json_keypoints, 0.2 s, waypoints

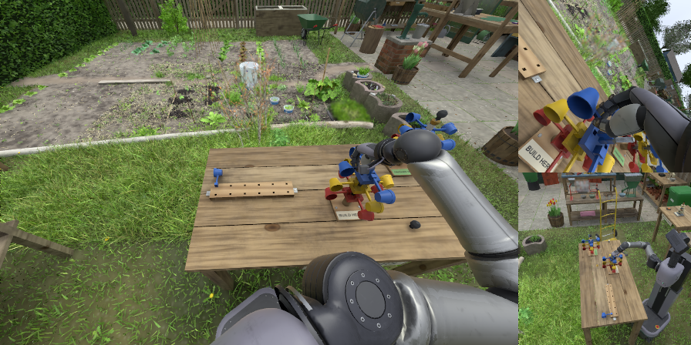R 249 -497 243, -3 -11 -99, 89 -46 3, 2, tips 13 34 103, 19 48 104, 5 48 104, -8 36 47. Base. Head -33 50. Camera 114 -45 647, 54 -35 -77, -54 -84 0
{"arm": {"points": [251.8, -483.7, 362.4, 239.0, -492.4, 242.9, 258.3, -502.3, 243.6], "thumb": [12.9, 33.8, 103.4], "index": [18.9, 48.5, 104.2], "middle": [5.2, 47.9, 104.1], "ring": [-8.4, 35.9, 47.2]}, "base": [0.0, 0.0, 0.000], "head": [-0.576, 0.871]}

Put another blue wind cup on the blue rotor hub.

{"arm": {"points": [249.0, -485.5, 362.2, 240.9, -491.4, 242.2, 258.6, -500.5, 243.1], "thumb": [13.1, 42.9, 100.2], "index": [18.6, 44.6, 103.2], "middle": [5.3, 43.8, 102.1]}, "base": [-0.1, -0.2, 0.000], "head": [-0.573, 0.871]}
